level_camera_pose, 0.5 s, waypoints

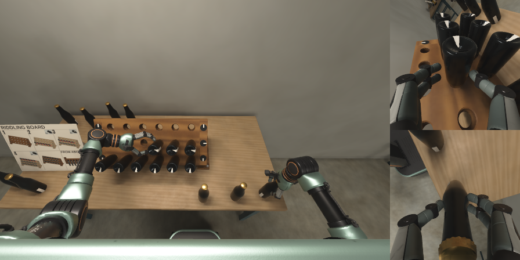R 373 721 220, -1 100 1, 29 0 96, 42, tips 0 -29 145, 12 30 146, -12 29 146. L -227 639 406, 86 49 17, -30 74 -60, 53, tips 0 36 145, 12 -34 147, -12 -35 147. Base. Head 0 52. Camera 862, 0 78 62, 100 0 0
R593680305499600501529500596042t500500500i500500500m500500500 L443660352586549517470574440053t500500500i500500500m500500500 B500500500 E500500

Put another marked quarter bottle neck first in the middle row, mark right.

R570660323471593521569504573027t500531487i500473492m500474492 L436642356587544523487565425074t500510500i500489500m500490500 E499500
